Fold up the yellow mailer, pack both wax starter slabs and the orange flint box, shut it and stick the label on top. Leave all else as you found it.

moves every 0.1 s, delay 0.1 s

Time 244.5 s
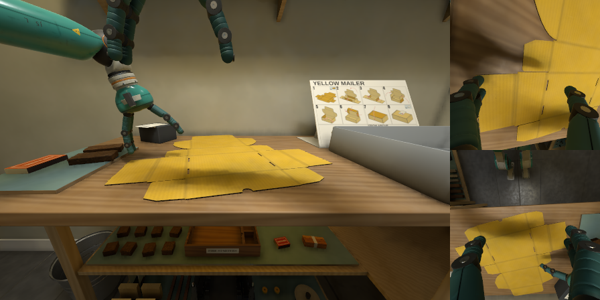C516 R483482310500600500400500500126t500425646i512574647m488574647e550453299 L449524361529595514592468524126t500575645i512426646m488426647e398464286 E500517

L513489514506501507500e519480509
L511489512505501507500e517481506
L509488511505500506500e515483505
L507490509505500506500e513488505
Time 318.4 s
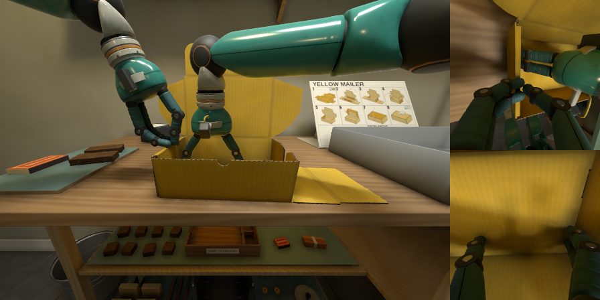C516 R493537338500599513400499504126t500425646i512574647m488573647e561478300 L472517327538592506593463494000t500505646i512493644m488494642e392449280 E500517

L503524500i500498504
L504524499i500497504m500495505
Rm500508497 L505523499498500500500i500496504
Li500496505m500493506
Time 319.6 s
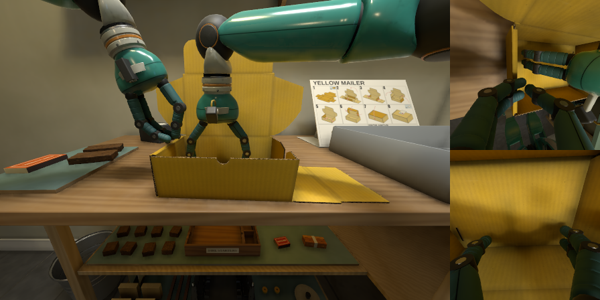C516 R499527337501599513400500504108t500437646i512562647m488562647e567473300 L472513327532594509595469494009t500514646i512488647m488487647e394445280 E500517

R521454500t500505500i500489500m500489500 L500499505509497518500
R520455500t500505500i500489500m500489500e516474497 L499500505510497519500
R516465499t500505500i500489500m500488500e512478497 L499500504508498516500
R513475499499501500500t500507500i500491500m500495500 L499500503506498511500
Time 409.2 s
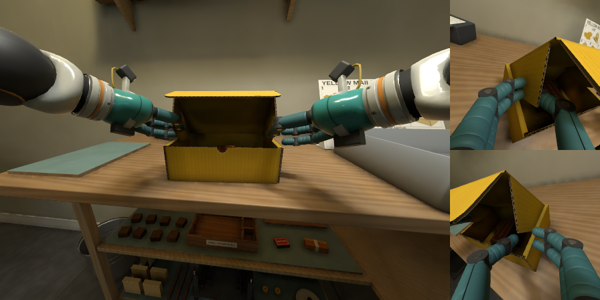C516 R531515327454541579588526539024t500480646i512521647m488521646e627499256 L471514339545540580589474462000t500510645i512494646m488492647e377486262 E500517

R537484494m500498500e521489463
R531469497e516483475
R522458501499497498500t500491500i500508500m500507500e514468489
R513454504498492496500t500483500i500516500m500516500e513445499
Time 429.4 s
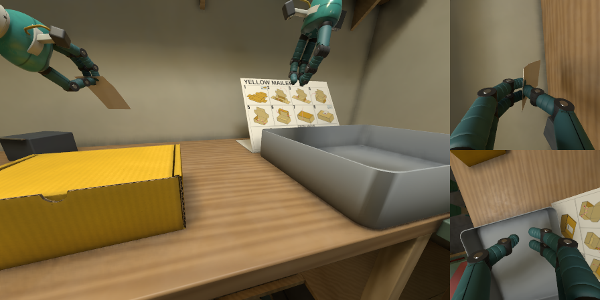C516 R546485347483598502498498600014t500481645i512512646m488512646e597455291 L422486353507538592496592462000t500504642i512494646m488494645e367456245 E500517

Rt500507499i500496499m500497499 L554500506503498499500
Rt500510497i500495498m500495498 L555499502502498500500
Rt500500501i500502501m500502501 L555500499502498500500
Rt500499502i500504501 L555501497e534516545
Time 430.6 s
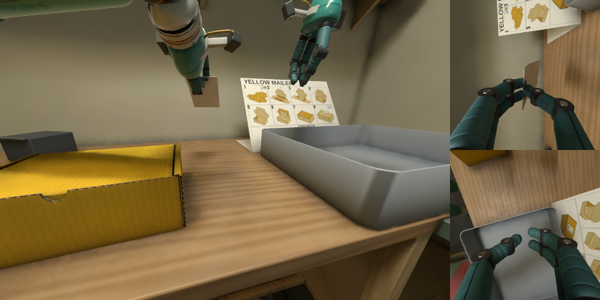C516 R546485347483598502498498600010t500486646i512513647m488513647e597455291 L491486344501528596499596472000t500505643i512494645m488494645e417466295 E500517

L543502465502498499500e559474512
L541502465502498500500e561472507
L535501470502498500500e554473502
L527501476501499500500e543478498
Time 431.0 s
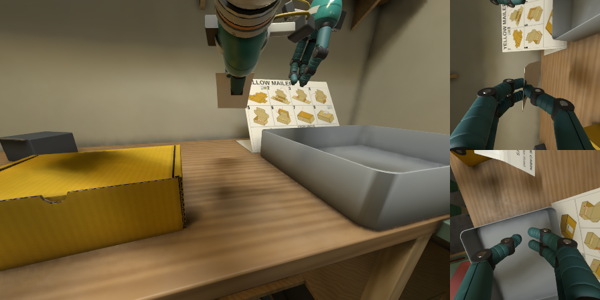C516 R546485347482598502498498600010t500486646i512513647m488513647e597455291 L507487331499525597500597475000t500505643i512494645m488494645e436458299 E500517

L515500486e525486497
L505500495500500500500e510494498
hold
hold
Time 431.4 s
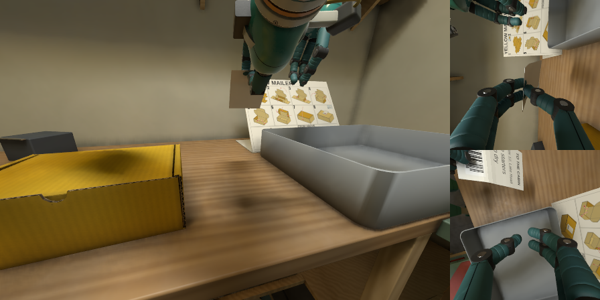C516 R546485347482598502498498600010t500486646i512513647m488513647e597455291 L513487326498524597501597476000t500505643i512494645m488494645e449451298 E500517

hold
B496503505
B489510514
B480518525
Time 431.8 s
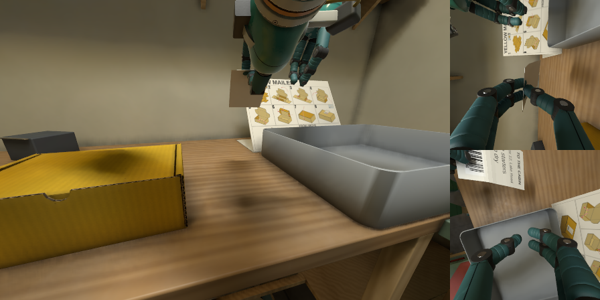C516 R546485347482598501498498600010t500486646i512513647m488513647e596455290 L513487326498525597500597475000t500505643i512494645m488494645e448451297 E500517

B472524534
B466528541
B463531545
B463531545
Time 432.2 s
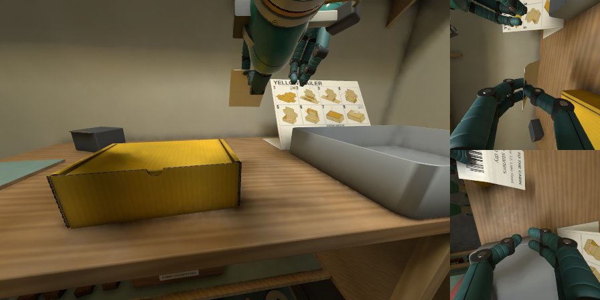C516 R546485347482598501498498600010t500486646i512513647m488513647e600455291 L513487326498524597500597476000t500505643i512494645m488494645e452451301 E500517

B465529543
B468526539
Li500522487m500523486 B475522532
B483515522
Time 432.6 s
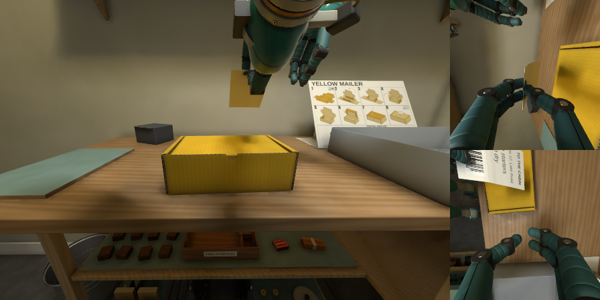C516 R546485347483598502498498600010t500486646i512513647m488513647e600455291 L513487326498524597501597476000t500505643i512494645m488494645e451451300 E500517

B491508511
hold
hold
hold
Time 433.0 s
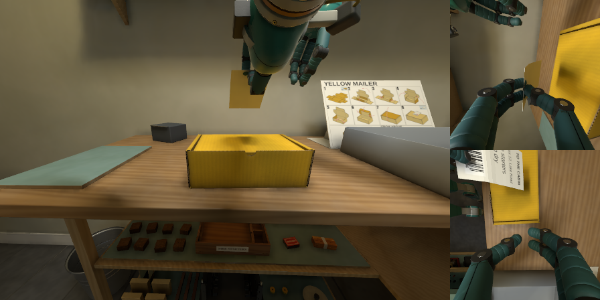C516 R546485347483598502498498600010t500486646i512513647m488513647e597455291 L513487326498524597500597476000t500505643i512494645m488494645e448451298 E500517

hold
hold
hold
hold
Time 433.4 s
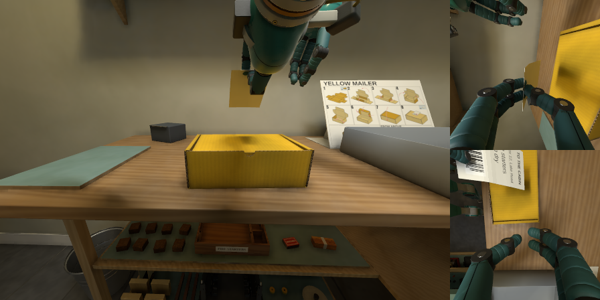C516 R546485347482598502498498600010t500486646i512513647m488513647e597455291 L513487326498524597500597476000t500505643i512494645m488494645e448451298 E500517

L500502500
L499511501501500500500e503500500
L499523502e508499499
L499531504501500500500e512499498
L499534504502500500500e515499498
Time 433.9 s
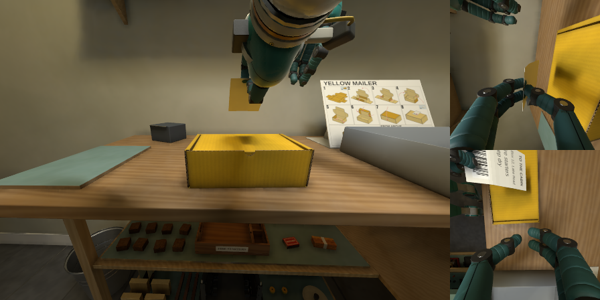C516 R546485347482598502498498600010t500486646i512513647m488513647e597455291 L512492326498523597500597477000t500505643i512494645m488494645e450451298 E500517

L499533503e516501498
R498502500 L499529502499500500500e514501498
R489507500500500498500 L499522501496500500500e509496498
R478515501500500497500 L500518500492500500500e504491498
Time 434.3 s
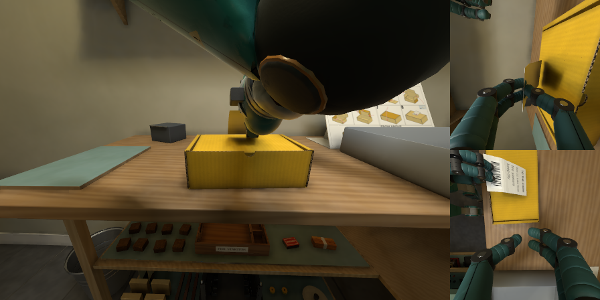C516 R546485347482598502498498600010t500486646i512513647m488513647e597455291 L512506328498522598500598478000t500505643i512494645m488494645e456451297 E500517

R466522502500500495500 L500512499488500500500e500485497
R459527502500500494500 L500508499485500500500e496479496
R456531502500500493500 L499506498483500500500e491477496
R457529502500500494500 L500505498483500500500e487484498
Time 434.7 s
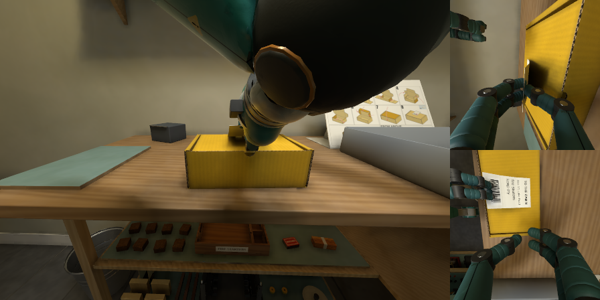C516 R530496348491600501498498600010t500486646i512513647m488513647e584459297 L511512327498540592501592460000t500505643i512494645m488494645e456443295 E500517

R461528501500501494500 L500505497485501500500
R466526501501501495500 L500504498489501500500
R477522501501500497500 L500502499494500500500
R488518500
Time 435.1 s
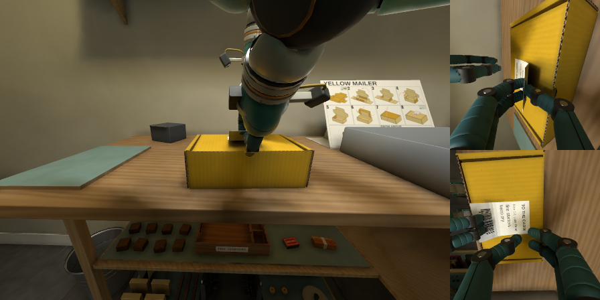C516 R514508348499600502498498600010t500486646i512513647m488513647e570463300 L512514326499557582501582443000t500505643i512494645m488494645e452441295 E500517

R495517500500500499500
R498517500
R499517500
R500515500 L500500500
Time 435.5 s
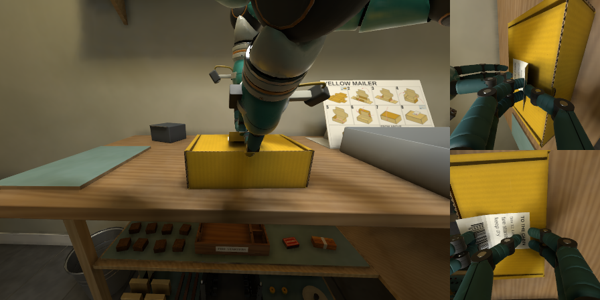C516 R512514348500600502498498600010t500486646i512513647m488513647e569466300 L512515326498557582501582443000t500505643i512494645m488494645e452441295 E500517

R500509500
Lt500484492i500517491m500518490
R500506501 Lt500494497i500506497m500506497
Rt500498501 Lt500501500i500499500m500499500
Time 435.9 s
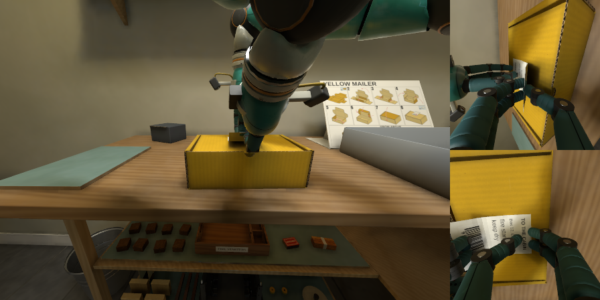C516 R512517348500600502498498600009t500487645i512513647m488513647e569468300 L512515326498557582501582443000t500506644i512494645m488494645e452441295 E500517

Lt500502500i500498500m500498500
Lt500503500i500497500m500497500
Rm500501500 Lt500504500i500496500m500496500
Rt500498501 Lt500508501i500494501m500494501
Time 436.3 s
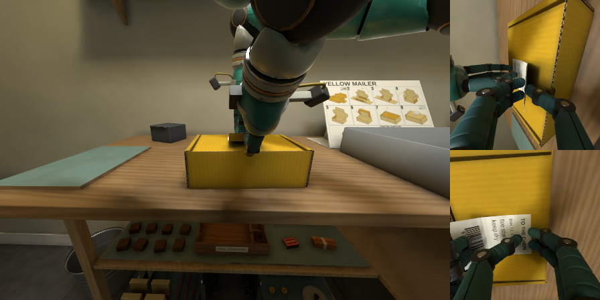C516 R512517348500600502498498600009t500487645i512513646m488512646e569468300 L512515326498557582501582443000t500508644i512492645m488492645e452441296 E500517

Lt500509501i500494501m500494501
Lt500509501
Rt500497501 Lt500507501i500497501m500497501
hold
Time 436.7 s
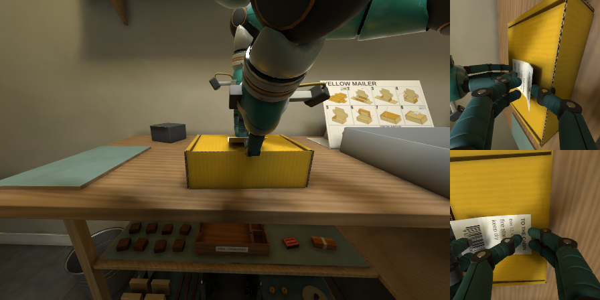C516 R512517348500600502498498600009t500487645i512513646m488513646e569468300 L512515326498557582501582443014t500517645i512486646m488486646e452441295 E500517

Ri500501501 Lt500502501
Rt500497502 Lt500500501
hold
Lt500498500
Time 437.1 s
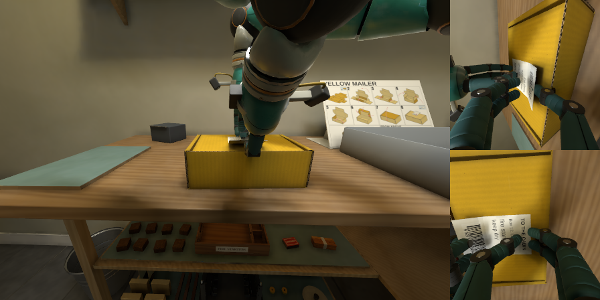C516 R512517348500600502498498600009t500486645i512512646m488513646e569468300 L512515326498557582501582443019t500521646i512485647m488485647e452441295 E500517

Lt500498500
Lt500497500
Ri500502500 L500499497
Rt500496502 L500498493
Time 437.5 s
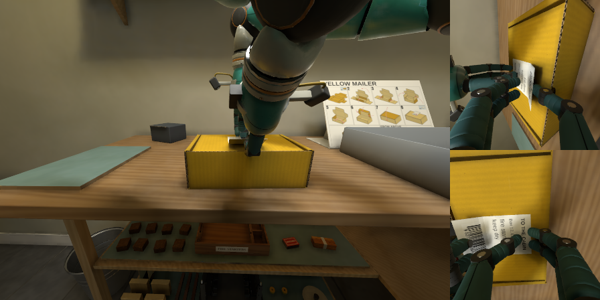C516 R512517348500600502498498600009t500487645i512512647m488513646e569468300 L512514326498557582501582443017t500519646i512485647m488485647e452441295 E500517

L500497489t500497499
Ri500501500 L500496485t500497498
Ri500499500 L501495481t500496498
Rt500503500 L502494479t500495497
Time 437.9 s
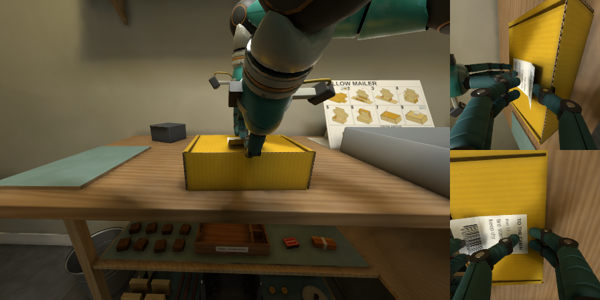C516 R512517348500600501498499600017t500479647i512514647m488513646e569467300 L511514322498557582501582443018t500520647i512485647m488485647e453441295 E500517

Rt500506499 L502494484
Rt500508498 Lt500494497
Rt500509498 Lt500494497
Rt500508498 Lt500494497
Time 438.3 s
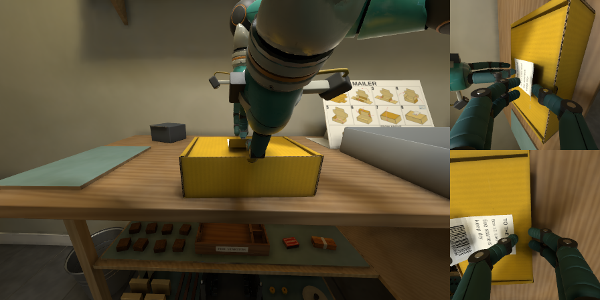C516 R512517348500600501498499600015t500481647i512513647m488513646e569467300 L511512318498557582501582443017t500519646i512485647m488485647e454440295 E500517

Rt500508498 L501498497t500494497
Rt500508498 L500497492t500494497
Rt500504499 L498496487
Rt500504500 L494493486
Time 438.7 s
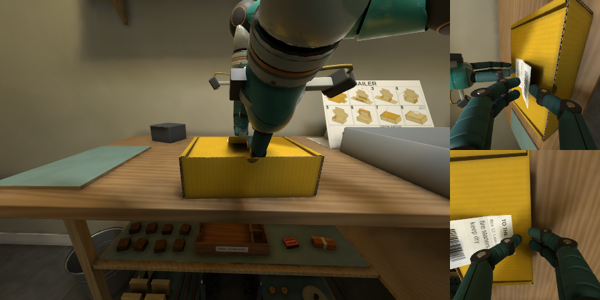C516 R512517348500600501498499600010t500486645i512513647m488513646e569468300 L512512316498557582501582443012t500514644i512485647m488485647e455439294 E500517

Rt500503500 L491491487t500500501
L494494493t500501501
L498498499t500502501
Rt500502500 Lt500503501
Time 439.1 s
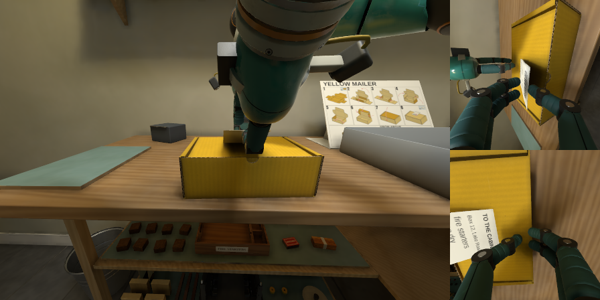C516 R512517348500600501498499600009t500487645i512513647m488513646e569468300 L509509310499557582501582443012t500513644i512485647m488485647e454437294 E500517

Lt500503501
L500501501
Lt500502501
hold
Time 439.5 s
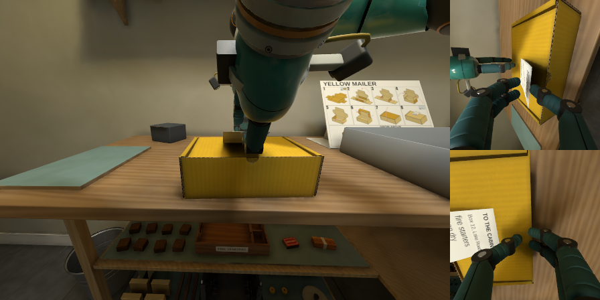C516 R512517348500600501498499600009t500487646i512513647m488513646e569468300 L509508310498557582501582443015t500516645i512485647m488485647e454437294 E500517

Rt500501500 L501501502
hold
hold
L500501501
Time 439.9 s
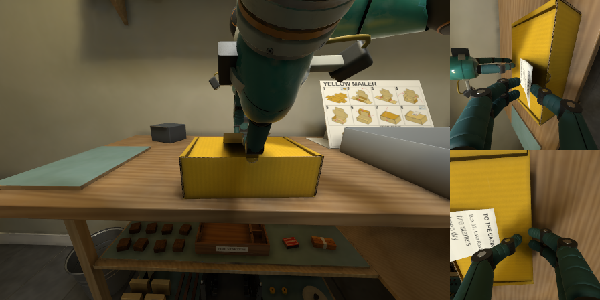C516 R512517348500600501498499600010t500487645i512513647m488513646e569468300 L509509311498557582501582443016t500517645i512485647m488485647e454437294 E500517

hold
R502503502
R502495501
R502489498 L501500503
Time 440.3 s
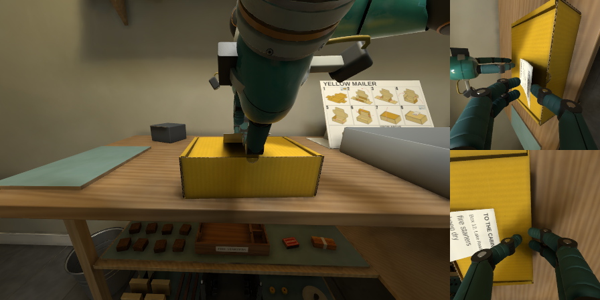C516 R512517348500600501498499600009t500487646i512513647m488513646e569467300 L509509311498557582501582443016t500517645i512485647m488485647e454437294 E500517

R500484492t500499500 L502498508
R500486487500499500500 L503499511
R501489485 L503500512
R501494488t500499500 L502502511
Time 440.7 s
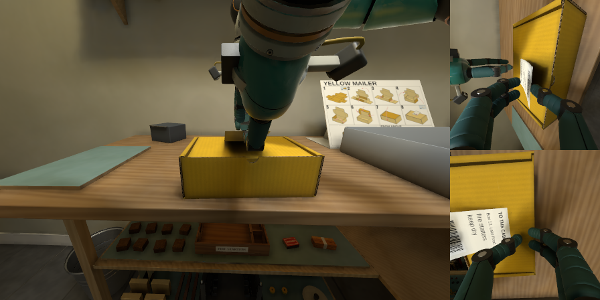C516 R512511345500600502498498600010t500487646i512513647m488513646e571465300 L510508313498557582501582443016t500517645i512485647m488485647e453437294 E500517

R500498494 L502504511
L502505510
R500501500 L502506509
L501505507
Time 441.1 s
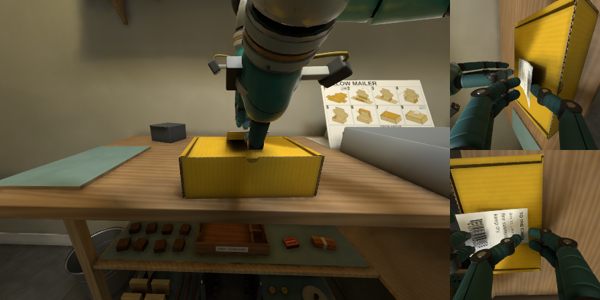C516 R513510342500600502497498600010t500486646i512513647m488513646e573465299 L511510318498557582501582443016t500517645i512485647m488485647e452438294 E500517

hold
hold
L500500500
hold
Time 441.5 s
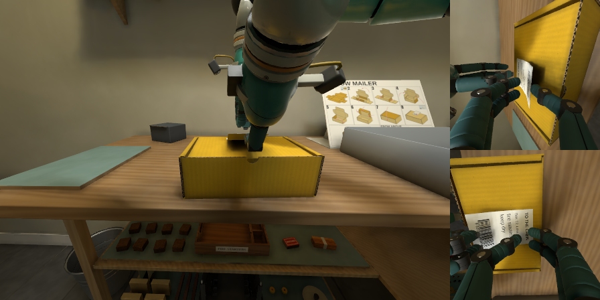C516 R513510342500600502497498600010t500486646i512513647m488513646e573465299 L511511320498557582501582443016t500517645i512485647m488485647e452439294 E500517

hold
hold
L501500499
Lt500499501
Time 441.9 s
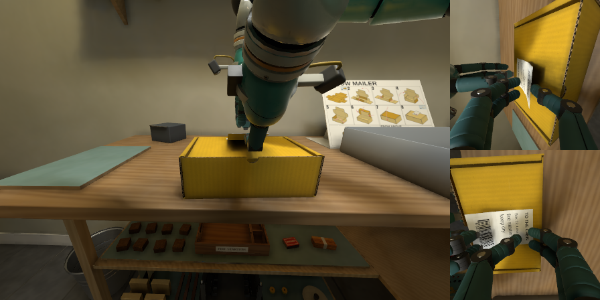C516 R513510342500600502497498600010t500486646i512513647m488513646e573465299 L511511320498557582501582443016t500517645i512485647m488485647e452439294 E500517

hold
Lt500499500
hold
R500501500
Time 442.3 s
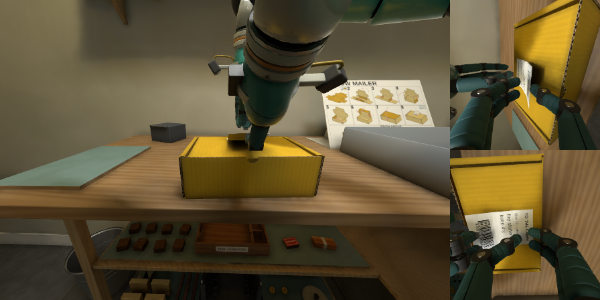C516 R513510342500600502497498600010t500486646i512513647m488513646e573465299 L511511320498557582501582443015t500516646i512485647m488485647e452439294 E500517

R500508498e504501499 L500500500
R500515497 Lt500501500
R501517497
R500515499
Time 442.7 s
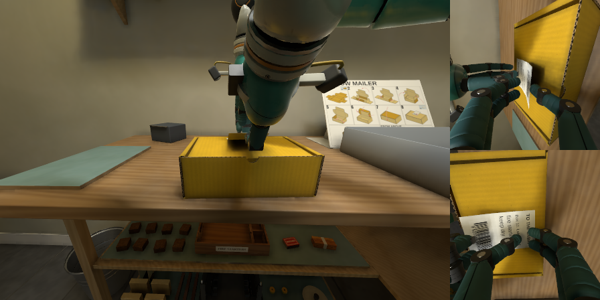C516 R513514341500600502497498600010t500486646i512513647m488513646e574466299 L511511320498557582501582443015t500517646i512485647m488485647e452439294 E500517

R500513500 Lt500501499
R500512500 Lt500500499
R500511500
R500510500500500500500
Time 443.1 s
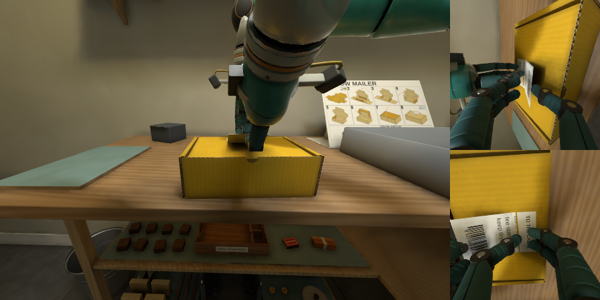C516 R513517341500600502497498600010t500486645i512513646m488513646e574468299 L511511320498557582501582443017t500518646i512485647m488485647e452439295 E500517

hold
Rm500500501 L500500500499500500500
L500500500495500500500t500498500
Rt500501500i500499500m500499500 L500501499491500500500
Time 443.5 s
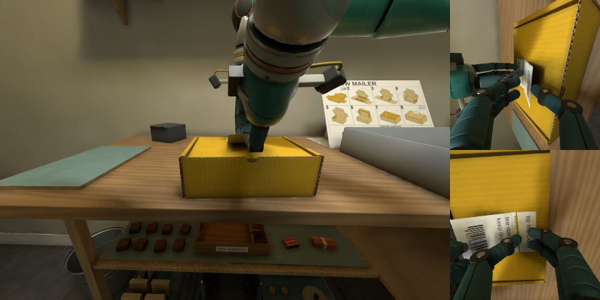C516 R513517341500600502497498600010t500486645i512513646m488513646e575468299 L511511320498558581501581442016t500518645i512485647m488485647e452439295 E500517

Rt500505498i500496499m500497499 L500502498488500500500
Rt500506498m500496499 L499502498487500500500t500499499
Rt500506498i500496499m500496499 L499501497485500500500t500499499
Rt500504499i500497499 L499500496485500500500
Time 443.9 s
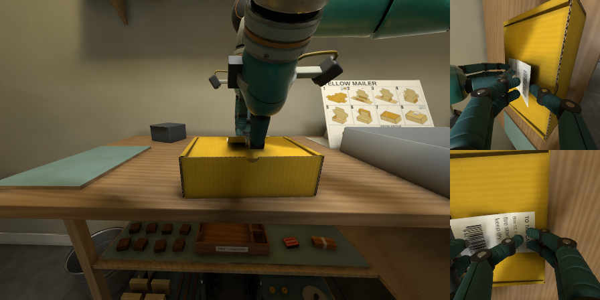C516 R513517341500600503497497600003t500490643i512510645m488510645e575468299 L511512318498572570501570428015t500516645i512485647m488485647e447438295 E500517

Rt500502500i500498500 L500500496486500500500t500501500
Rt500500501i500499500 L500500497488500500500
Rt500498501i500501501m500500501
Rt500497501i500502501m500501501 L500500500498500500500
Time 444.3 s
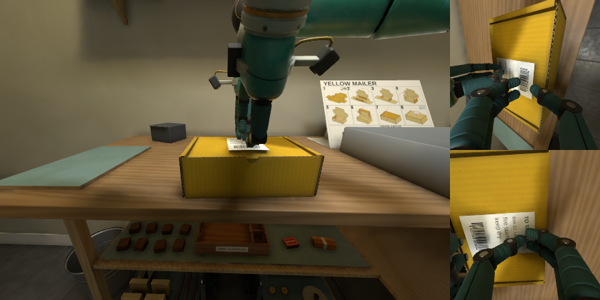C516 R513517341500600503497497600000t500492643i512508644m488509644e575469299 L511512316499583555502555417015t500517645i512485647m488485647e443438295 E500517

Rt500496502
Ri500503502m500502502
Rt500495502
hold
Ri500504502m500503502 L500501501
L499501502
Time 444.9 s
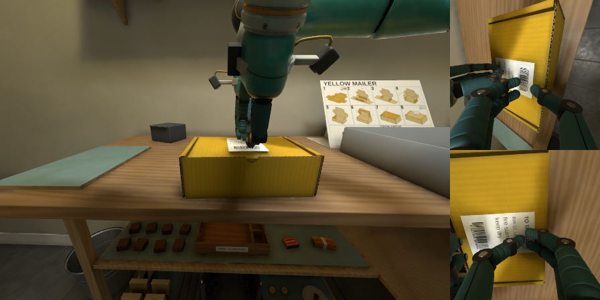C516 R513517341500600503497497600000t500491643i512508645m488509645e575469299 L511512316499584555502555416015t500517645i512485647m488485647e442438295 E500517

hold
L500500501
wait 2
L490491497
R501508499t500495502 L478481494e476483493
